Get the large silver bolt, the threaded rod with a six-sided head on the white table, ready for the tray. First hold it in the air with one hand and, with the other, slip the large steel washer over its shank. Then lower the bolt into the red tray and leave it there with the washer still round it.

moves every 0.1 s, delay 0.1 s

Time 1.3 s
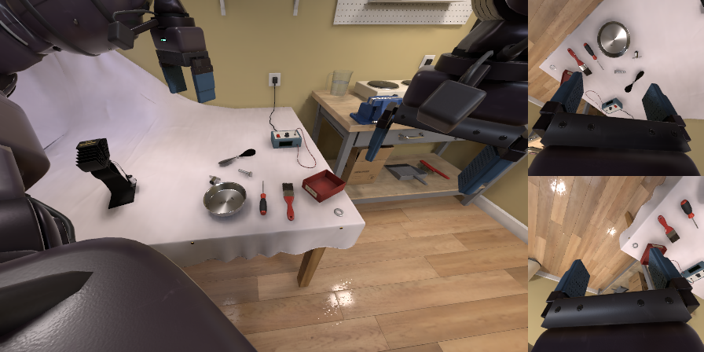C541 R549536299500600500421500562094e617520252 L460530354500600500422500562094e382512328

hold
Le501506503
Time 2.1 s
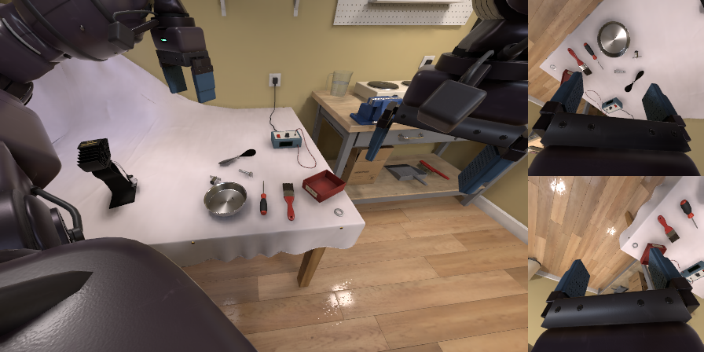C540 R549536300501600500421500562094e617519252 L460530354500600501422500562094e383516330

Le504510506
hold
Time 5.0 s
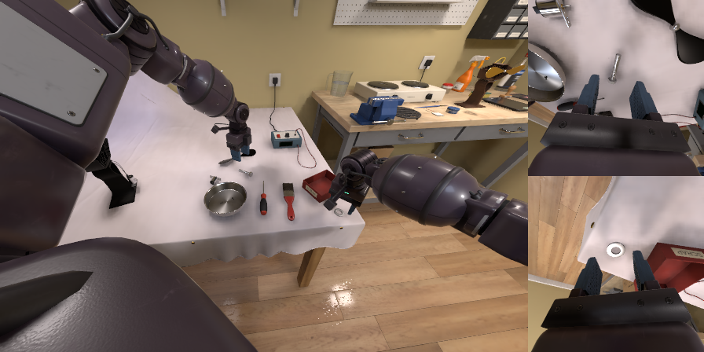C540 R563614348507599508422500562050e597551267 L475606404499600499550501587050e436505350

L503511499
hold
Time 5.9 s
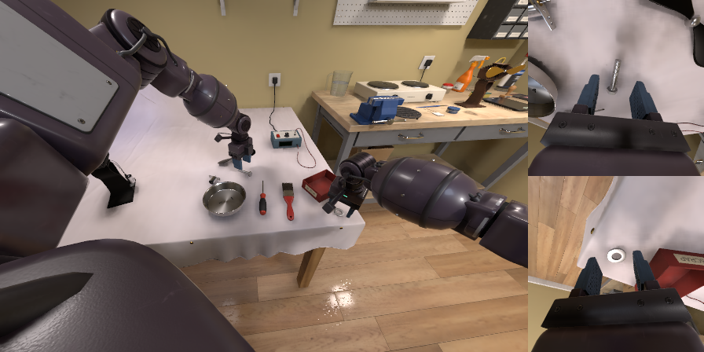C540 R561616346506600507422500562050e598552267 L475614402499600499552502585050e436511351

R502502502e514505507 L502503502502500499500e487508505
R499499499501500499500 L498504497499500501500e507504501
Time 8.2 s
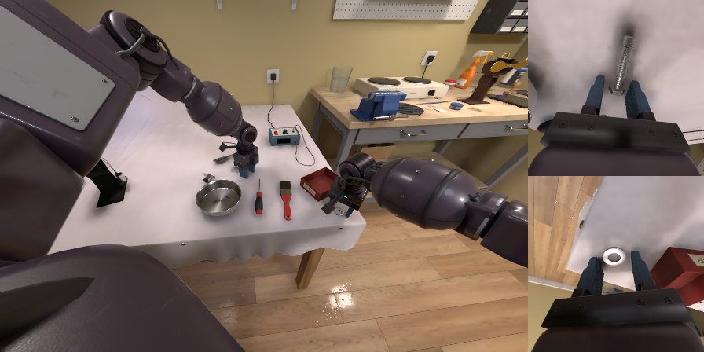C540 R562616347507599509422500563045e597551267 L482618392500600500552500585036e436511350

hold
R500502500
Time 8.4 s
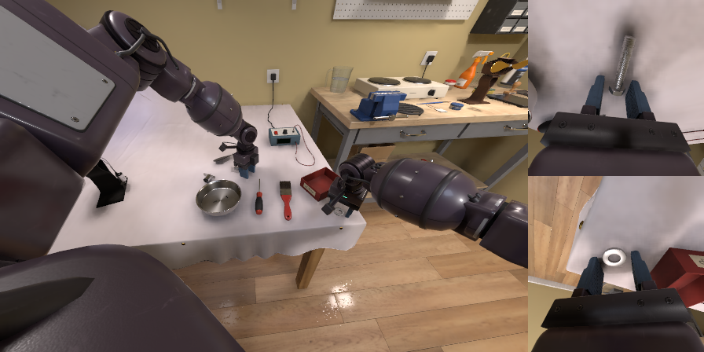C540 R562616347507599509422500563045e596551267 L481618392500600500552500585036e436511350

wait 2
R500502500500500500460 L500500500500500500464
R500502500500500500460
R500502500500500500460
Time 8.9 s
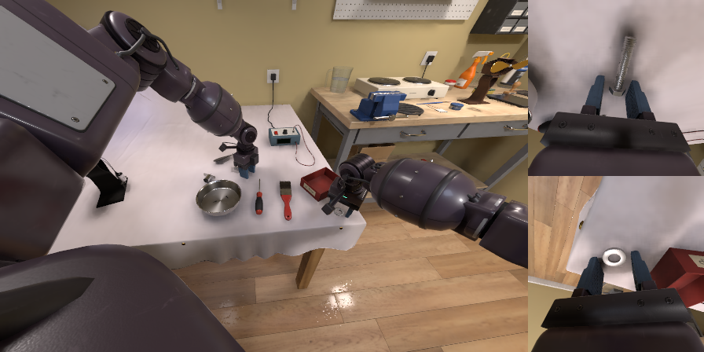C540 R562616347507599509422500563045e596551267 L481618392500600500552500585035e436511350

R500502500500500500460
hold
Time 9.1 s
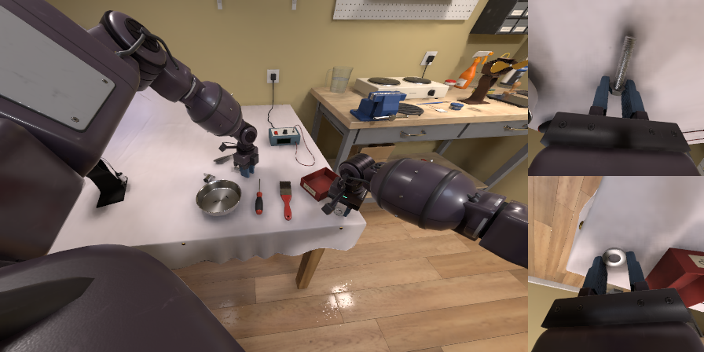C540 R562616347507599509422500563032e596551267 L481618392500600500552500585022e436511350

hold
R500499500 L500494501
R500493500 L500484501
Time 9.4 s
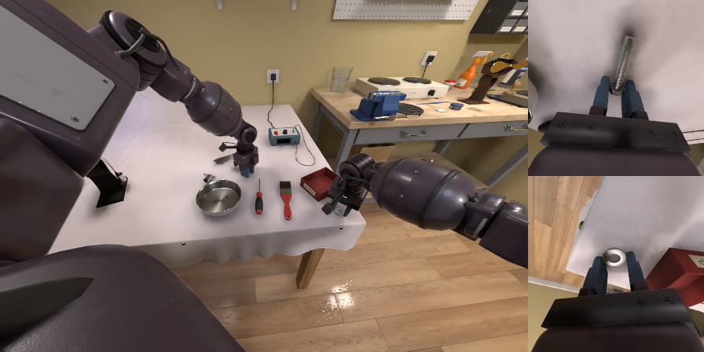C540 R562616347507599509422500563032e596551267 L481618392500600499552501585022e436511350

R500486500 L500473500501504501500
R500478500 L500464498503511504500
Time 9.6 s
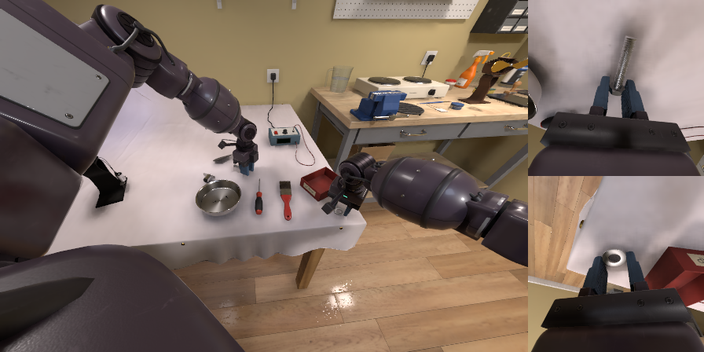C541 R562614347507599509422500563032e597550266 L481613392500600500553500585022e435509350

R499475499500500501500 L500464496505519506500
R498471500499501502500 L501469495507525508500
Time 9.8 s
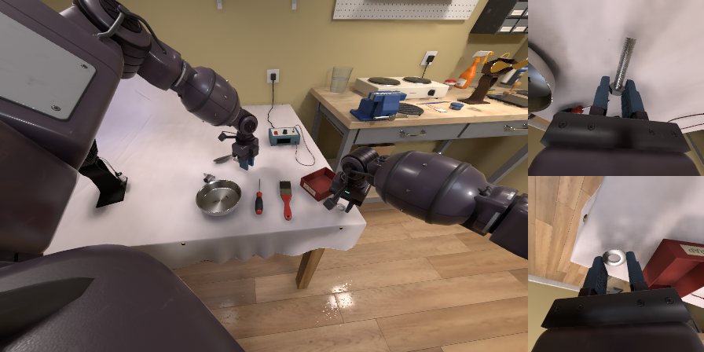C540 R562610347507599509422500563032e598548267 L481606392497600503561500579022e432505349

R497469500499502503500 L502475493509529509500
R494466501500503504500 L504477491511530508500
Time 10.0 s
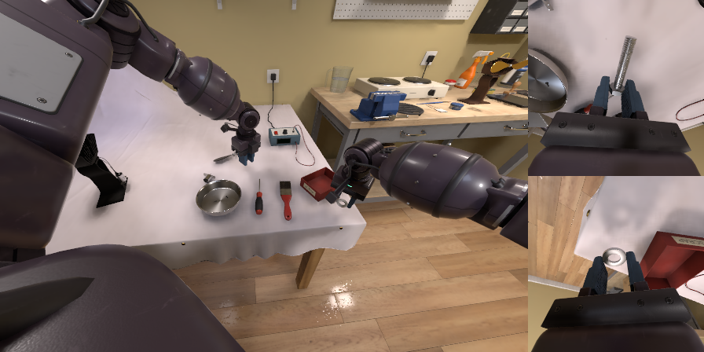C540 R561603347505599508423499563032e599545266 L482600391492599510575500566022e430500347

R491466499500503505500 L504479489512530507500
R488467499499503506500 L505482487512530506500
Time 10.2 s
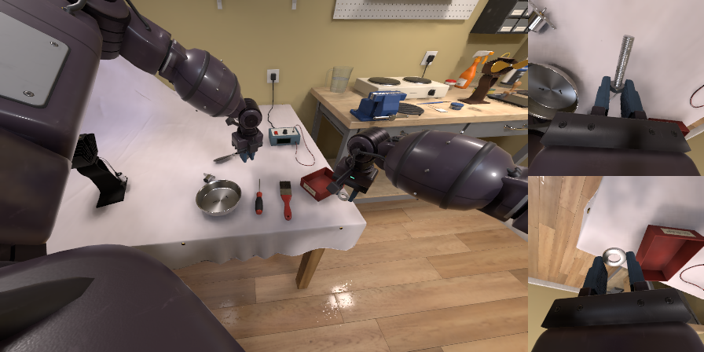C540 R560596347503600509424496565032e600542266 L483595389490597520588499548011e429496346

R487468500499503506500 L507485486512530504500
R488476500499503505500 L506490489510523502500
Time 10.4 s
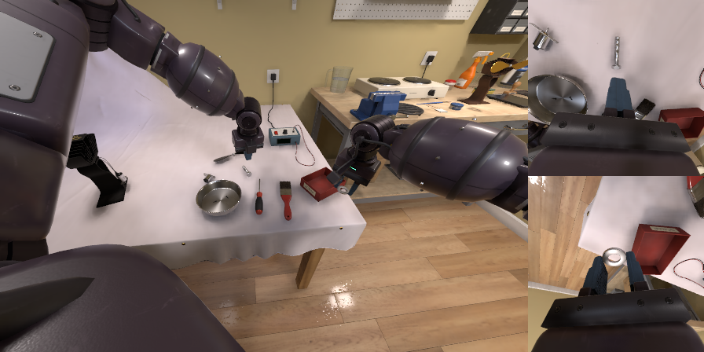C540 R557589347498600508426494567032e600539266 L484591386491595531596500527000e427493344

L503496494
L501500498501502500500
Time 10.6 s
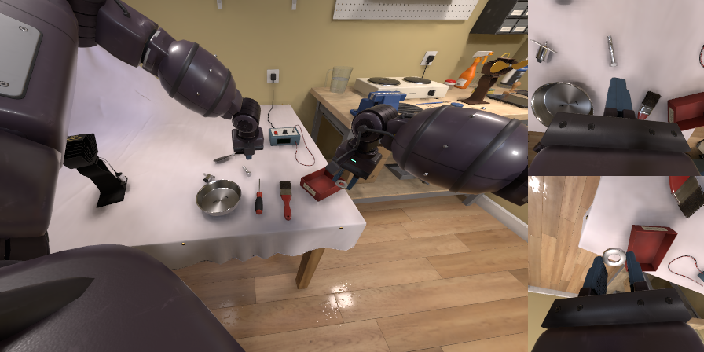C540 R555584346496600507427492568032e600537267 L485589384496593538599500512000e424492343

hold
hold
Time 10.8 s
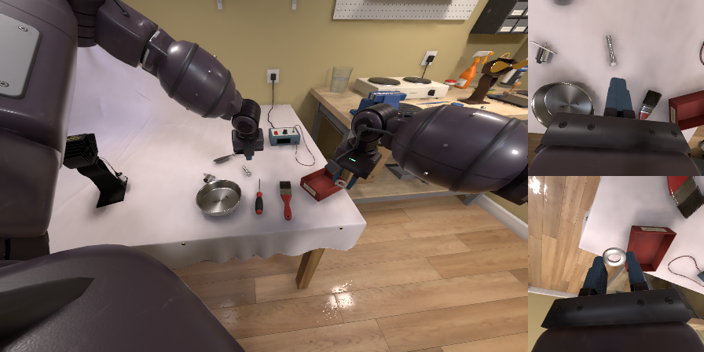C540 R555585346495600507427492568032e600536267 L485589383496592538599500512000e423492343

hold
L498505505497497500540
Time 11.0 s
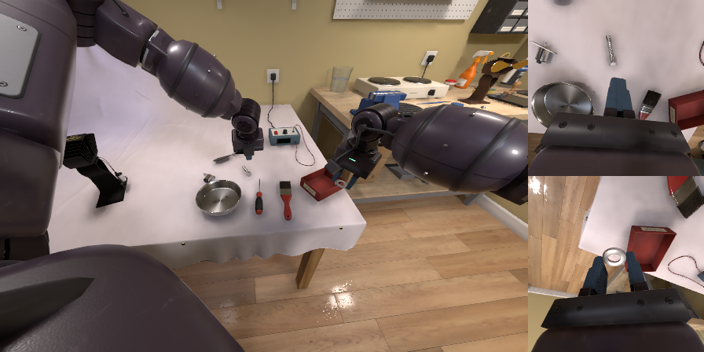C540 R555584346495600507427492568032e600536267 L485589383496592538599500512000e423492343

R500502500 L496511510493494499540
L494515515490491498540
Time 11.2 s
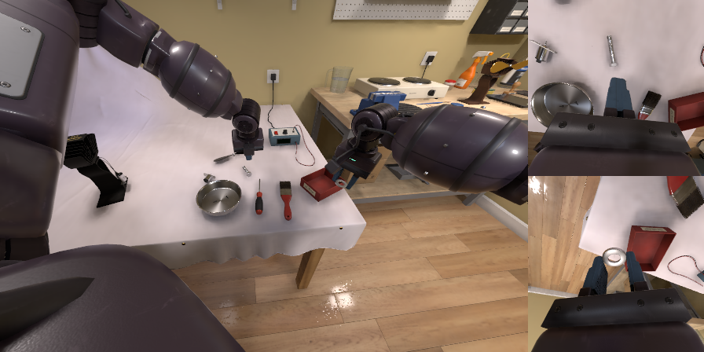C540 R555585346495600507427492568032e600536267 L485590385495594535599500515000e424492343

L492517516488489497540
L492517517486488496540
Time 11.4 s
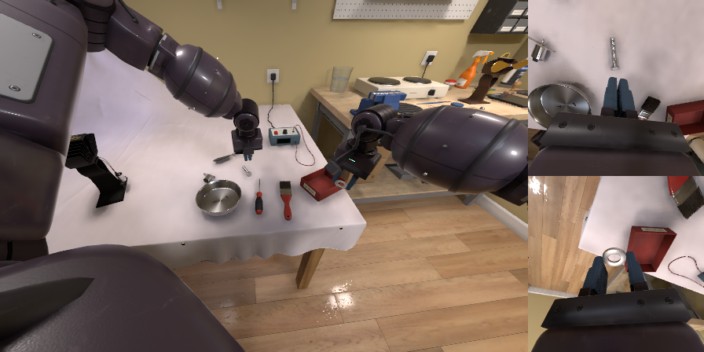C540 R555585346495600507427492568032e600537267 L483594388494596527598500522010e426494344

L492517517486488496532
L493517517487488496500
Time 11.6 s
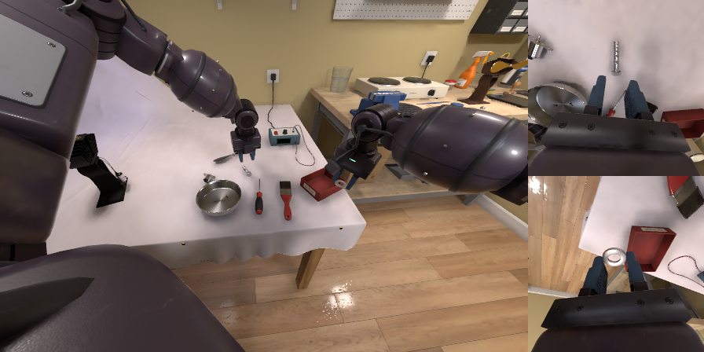C540 R555585346495600507427492568032e600536267 L481597392495598517595499531039e427496346

L495515515489489496500
L496512513492492496500
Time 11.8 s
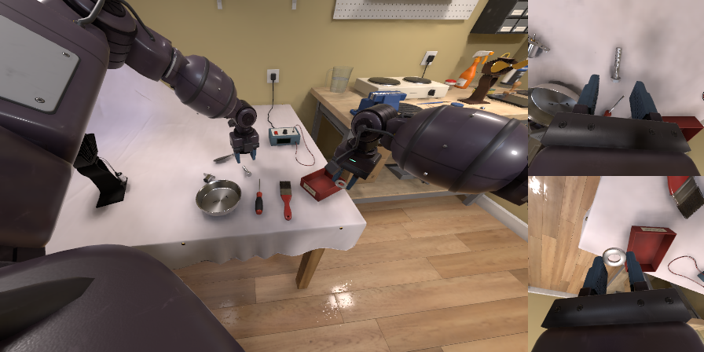C540 R555585346495600507427492568032e600536267 L480601395497600507592500539049e429500347

L496509510494495497500
L497505506497497498500
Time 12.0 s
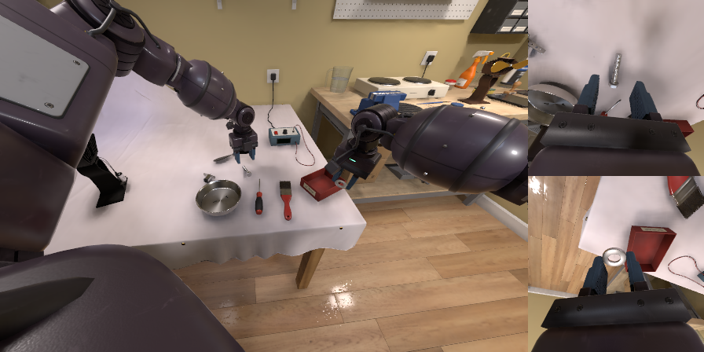C540 R555585346495600507427492568032e600536267 L479603398499600502590500544049e430504348

hold
L500500500
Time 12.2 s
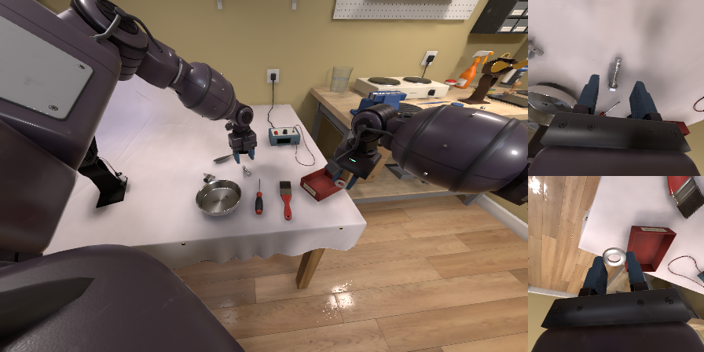C540 R555585346495600507427492568032e600536267 L478604399500600500589500545049e431505349

hold
hold
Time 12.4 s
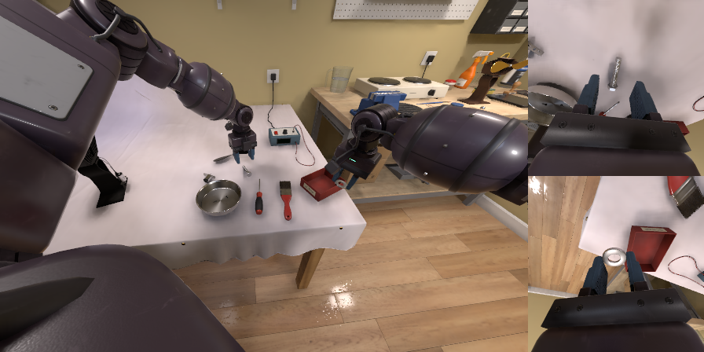C540 R555585346495600507427492568032e600536267 L479604399500600500589500545049e430505349

L503506494500500500486
L506511488
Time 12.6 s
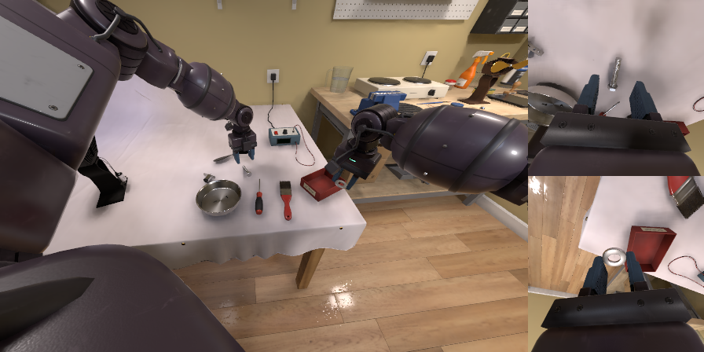C540 R555585346495600507427492568032e600536267 L479604399500600500589500545049e430505349

L509517482
L510520481
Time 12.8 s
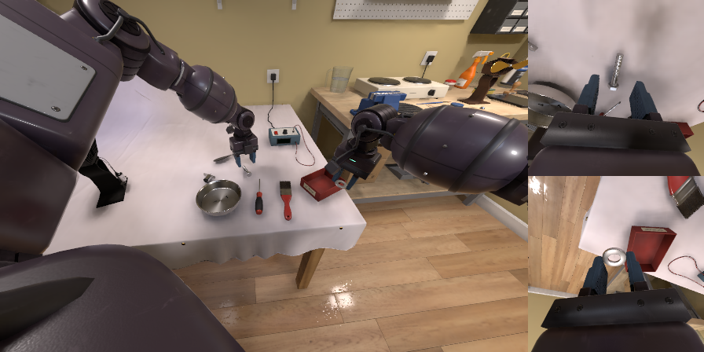C540 R555585346495600507427492568032e600537267 L480607396500600500589500545049e431506349

L508521483500501501500
L506519486
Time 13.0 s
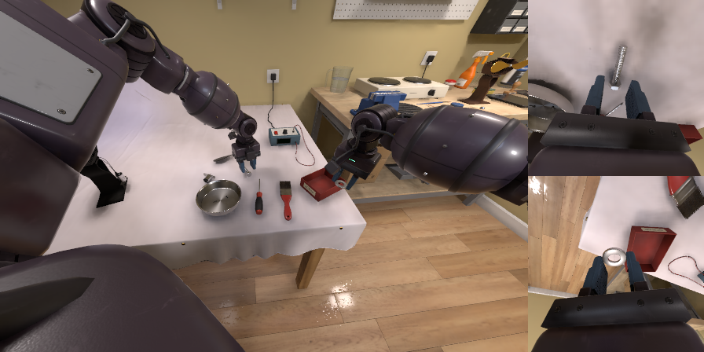C540 R555585346495600507427492568032e600537267 L482612391500600500589500545035e433506349

L503516492500500500500
L501512497
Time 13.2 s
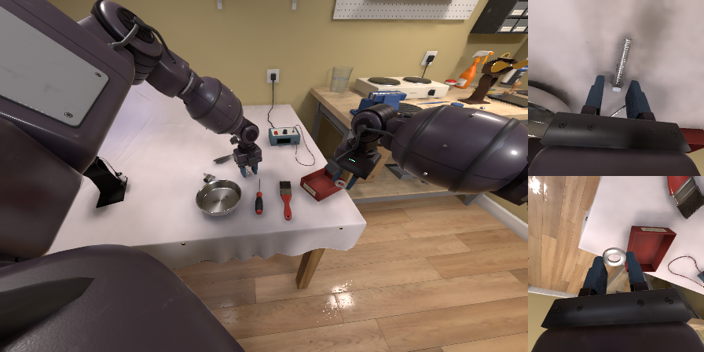C540 R555585346495600507427492568032e600536267 L483616389500600500590500544035e435507350

L501506500
hold
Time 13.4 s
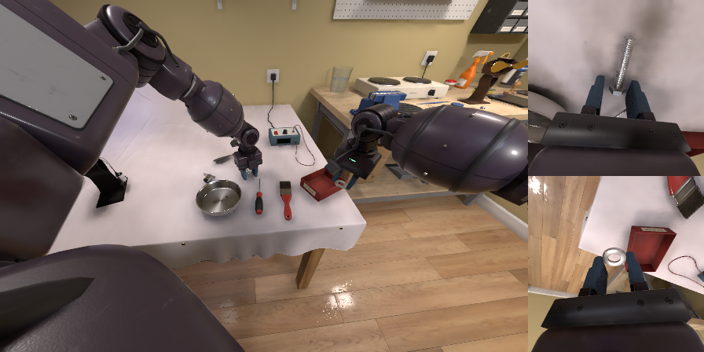C540 R555585346495600507427492568032e600536267 L484618388500600500589500545035e437509350

hold
hold
L500500500500500500464
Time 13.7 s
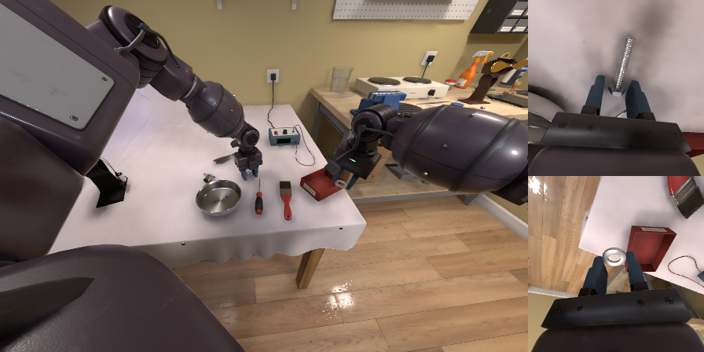C540 R555585346495600507427492568032e600536267 L484618389500600500589500545035e437509350

hold
hold
hold
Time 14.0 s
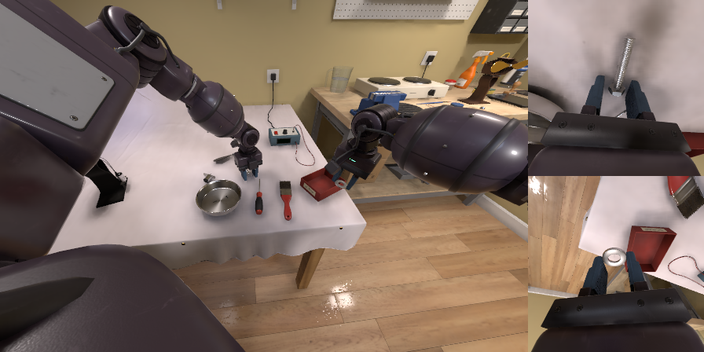C540 R555585346495600507427492568032e600537267 L484618388500600500589500545035e437509350

hold
hold
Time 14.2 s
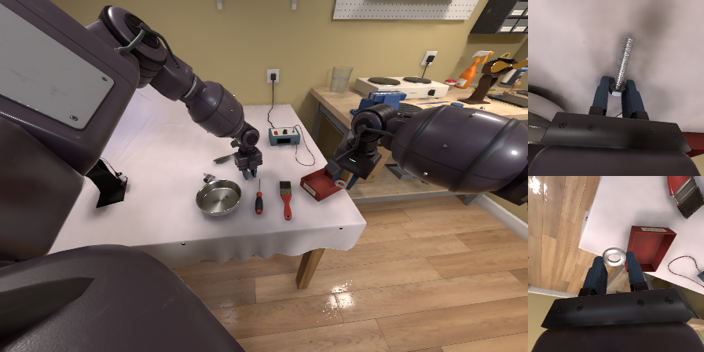C540 R555585346495600507427492568032e600537267 L484618388500600500589500545022e437509350

R498498500 L500494500
R495494501500501501500 L500483500
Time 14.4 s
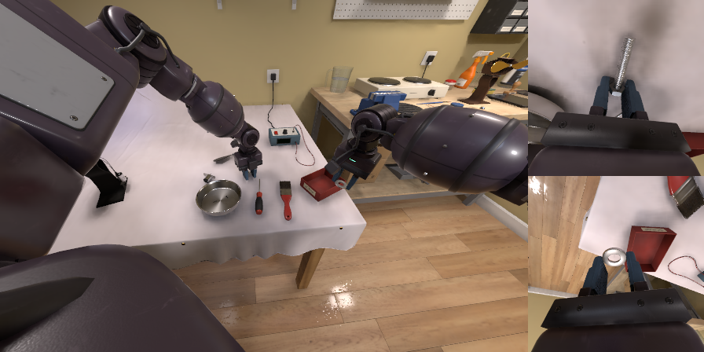C540 R555585346495600507427492568032e600537267 L484618388500600500589500545022e437509350

R491489501 L500472500502504501500
R488486501500501501500 L500465499506510502500
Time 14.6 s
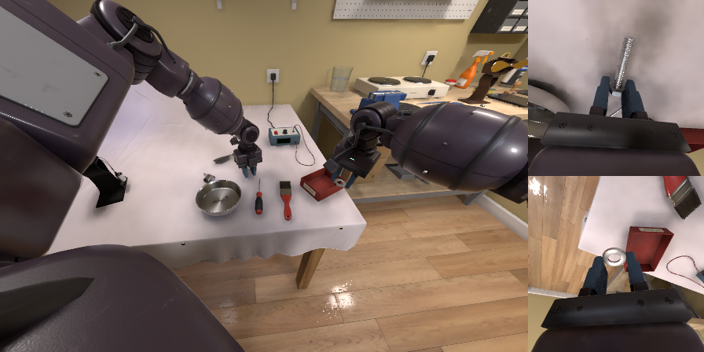C540 R553583346495600507428491569032e600536267 L484613388500600500590500544022e435507350

R485485501500502502500 L500466498510517504500
R483482502500502503500 L500470497513524504500
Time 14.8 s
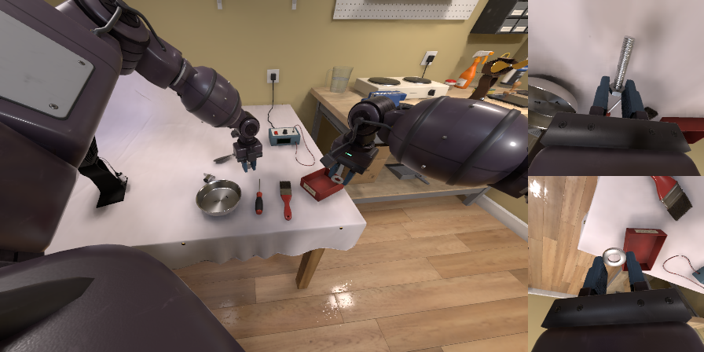C540 R551580347494600507428491569032e599535268 L484606388498600506593499536022e433503348

R481480502500502503500 L501474495516528504500
R479478502500502503500 L503476492517528502500
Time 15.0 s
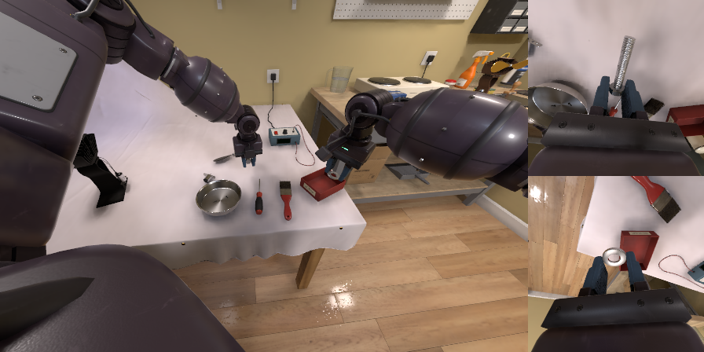C540 R547576347492599507430489570032e597533269 L484600388497599516598500517022e429498346

R479478503500503503500 L505479490517528500500
R479477503500503503500 L505481489517528498500
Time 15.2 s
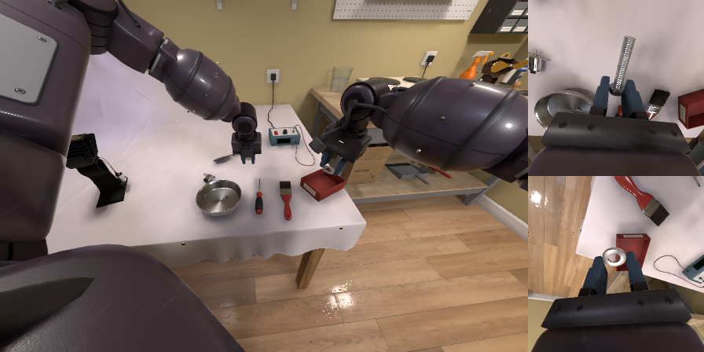C540 R543572347490599508431488572032e595531271 L485595386501596529600500497022e426495344

R478478502500503503500 L506483487517528496500
R479477502501503504500 L507485485516528495500e463508491
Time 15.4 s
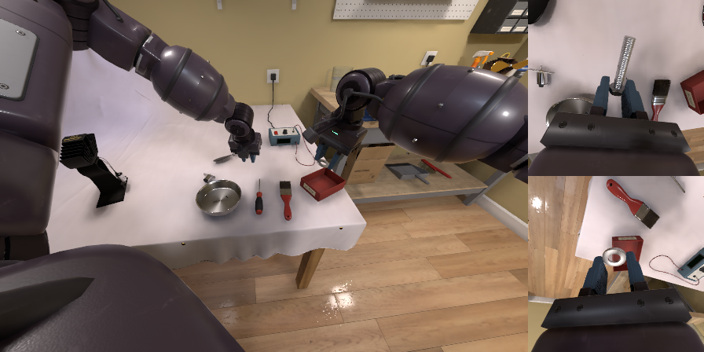C540 R538567348488599508433486573032e593529272 L486591383510591539597500476022e420493342

R479477503501503504500 L508486484516529493500
R479478503501503504500 L508488483515529491500
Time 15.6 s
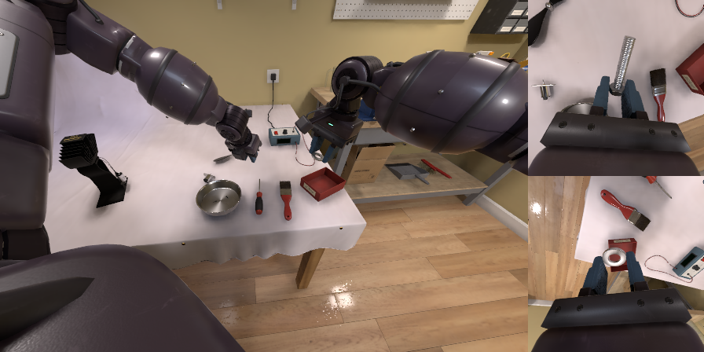C540 R534562348485599509435484575032e591527273 L488588380522586546590500457022e413494341

R478477503500503503500 L509489482514528489500
R479477502500503503500 L509489480513528488500
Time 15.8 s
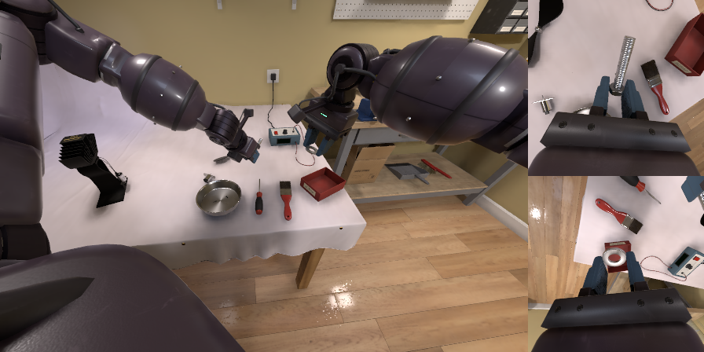C540 R529557349483598509437482576032e589525275 L489585376538579549579500438022e405498338

R479478503501502503500 L509489479512528487500
R479478503501502503500 L509489478510529486500
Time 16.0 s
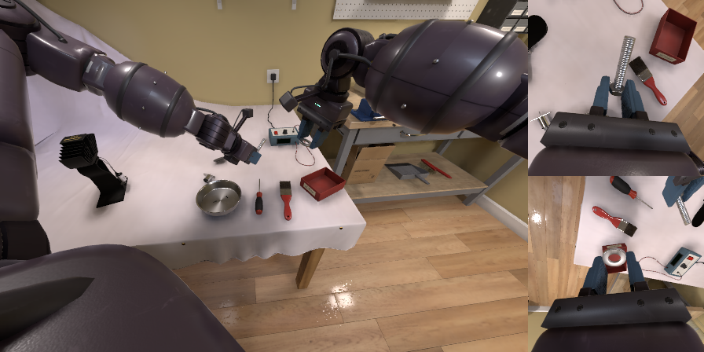C540 R525553349481598510439481577032e586523276 L491583371554570546565500424022e397501336

R481480502501502503500 L509489480508526487500
R484485501500502502500 L506490483506521488500
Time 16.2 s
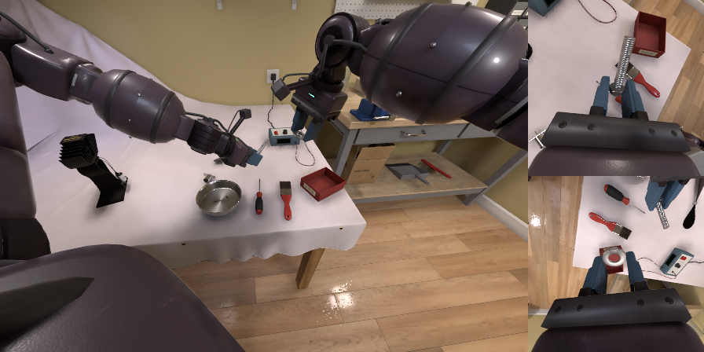C540 R520548350479597511441479578032e584521277 L493581367570561538548500412022e391505333

R488489501500502502500 L505492486504517490500
R488490502 L505492487503516490500
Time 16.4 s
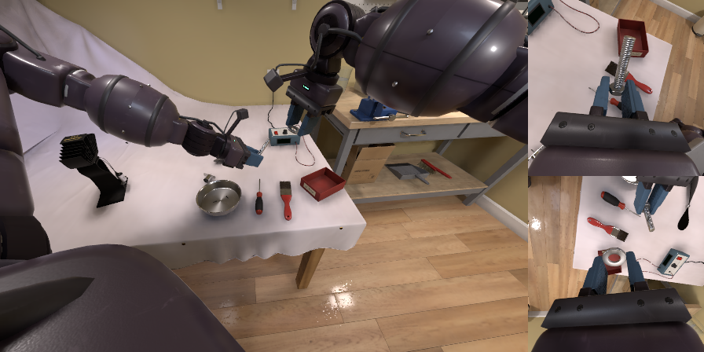C540 R517545350478597511442478579032e581519278 L495579363579554529535500406022e387508331

R488492502501501502500 L506491485502518490500
R487493502 L506489482502520489500
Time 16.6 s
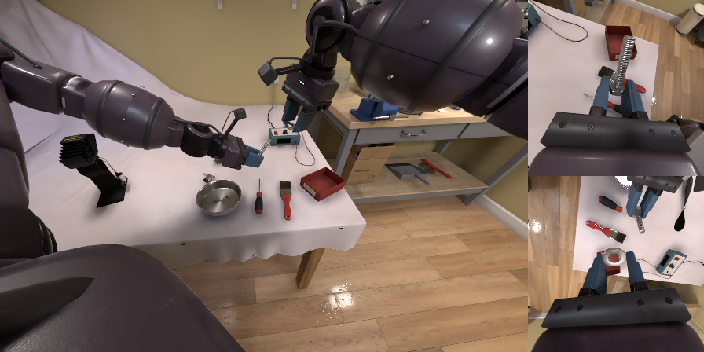C540 R515543350477597511443477579032e579518279 L496577360585548521524500403022e384511330

R487495501500501501500 L506488481501520488500
R488500501500501501500 L507485482500521487500
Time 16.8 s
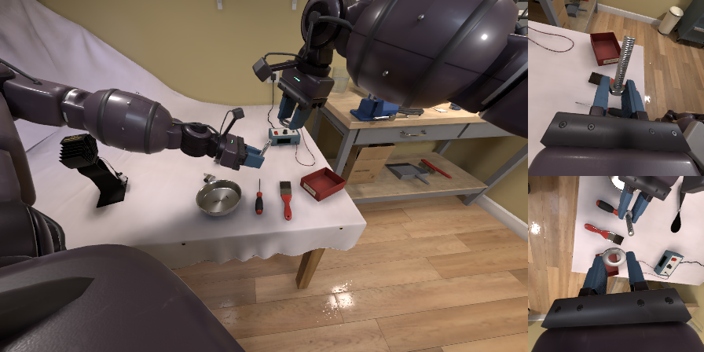C540 R512542351476596512444476579032e578517279 L497575356591541508509500400022e380519328

R490506501 L507483484500519488500
R495509501 L507482489500513492500
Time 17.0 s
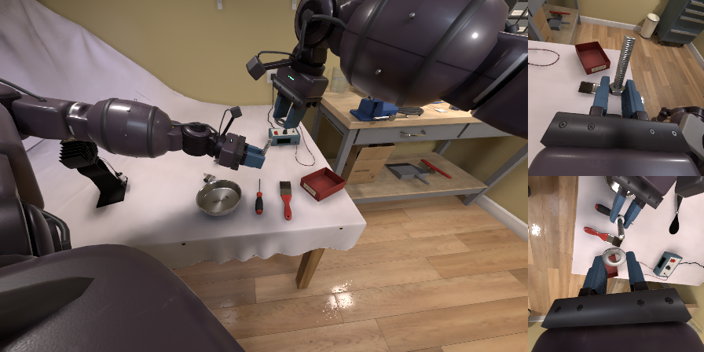C540 R510542351476596512445476580032e576517280 L498572353595532494494500400022e378528327

R497508501 L505484494500506496500
L503490498
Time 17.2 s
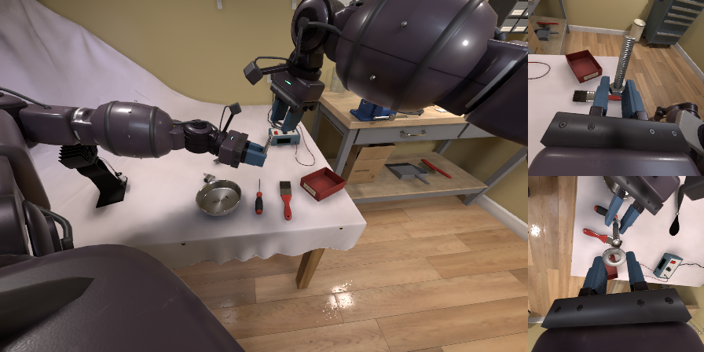C540 R509544351475596512445476580032e575518280 L500568350595528487486500401022e377533326

L501497500
hold
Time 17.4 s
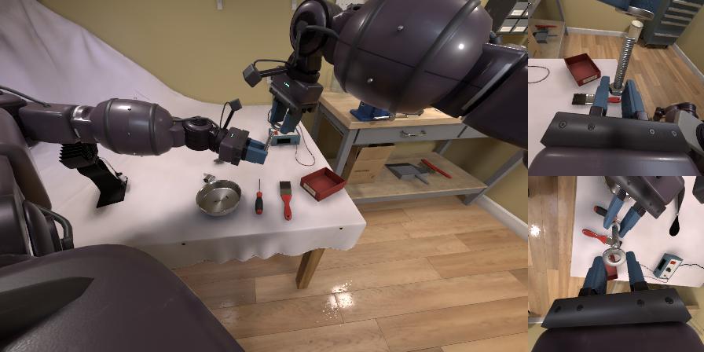C540 R508545351475596512445476580032e575519281 L500567350595527486485500401022e378532327

hold
hold
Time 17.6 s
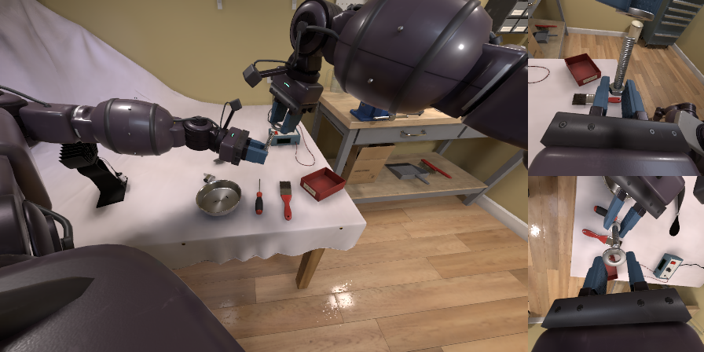C540 R508545351475596512445476580032e575519281 L500567350595527486485500401022e378532327

R499500500
R496504500
R493508501
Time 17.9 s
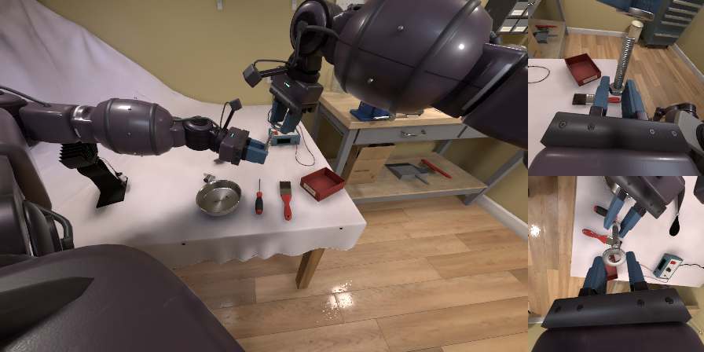C540 R508545351475596512445476580032e575519281 L500567350595527486486500401022e378532327

R493512501
R494514501
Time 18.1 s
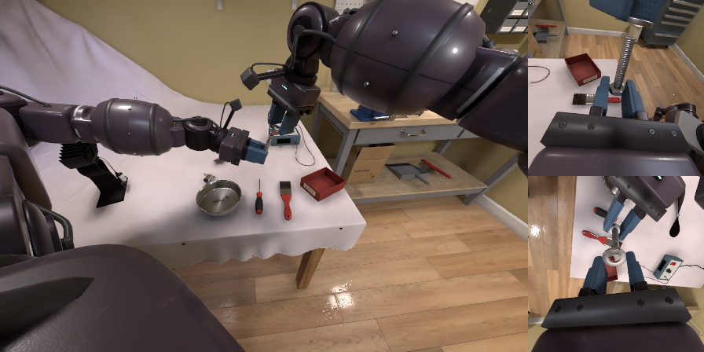C540 R507547351476596512445476580032e574519281 L500567350595527486486500401022e378532327

R495515500
R494515500
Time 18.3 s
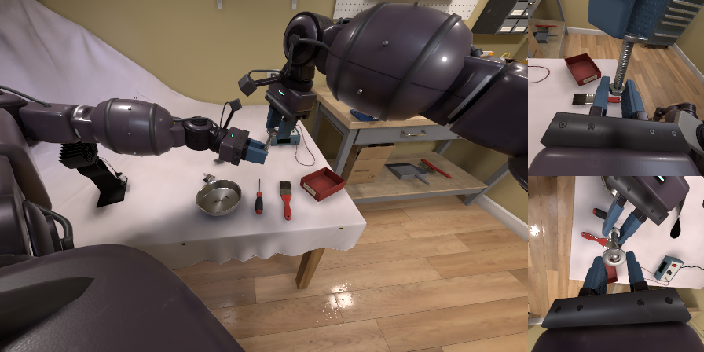C540 R506549352476596512445476580032e573521281 L500567350595527486486500401022e378532327

R495513501
R496511501
